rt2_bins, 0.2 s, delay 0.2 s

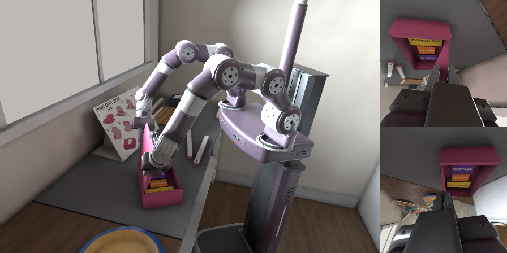R 516 -94 965, 12 57 -81, -98 -7 -19, 7. L 509 101 965, 16 -57 -81, 98 0 20, 23. Base. Camera 605 858 1529, -27 -86 -44, -96 27 7

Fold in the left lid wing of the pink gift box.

0 128 128 128 128 128 128 255 130 128 129 129 128 124 255 128 128 128
